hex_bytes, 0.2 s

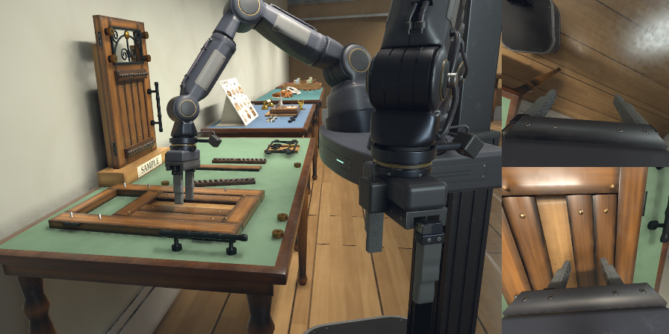R -183 334 961, -4 98 -18, -23 -18 -96, 56. L 169 253 444, 0 100 0, 15 0 -99, 110. Base. Camera 385, -1 26 97, 100 4 0

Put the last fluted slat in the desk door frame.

7FE6D468F8217F87FF7DD800800800800800800000800800800
